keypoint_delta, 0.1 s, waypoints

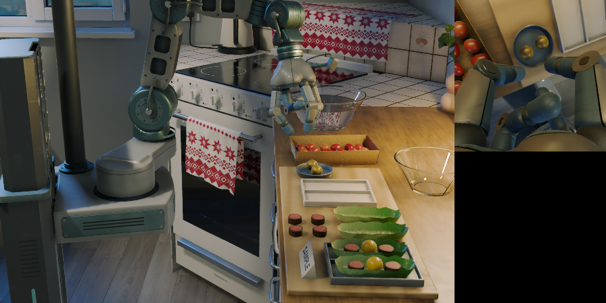R 167 450 1448, 13 95 -28, -91 0 -41, 28, tips 0 -22 158, 39 0 158, 0 25 158, 23 0 98. Base. Camera 566, 0 33 94, 100 0 0

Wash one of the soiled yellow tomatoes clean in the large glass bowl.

R515506489493499493499500503t500500500i500500500m500500500r500500500 B501500500
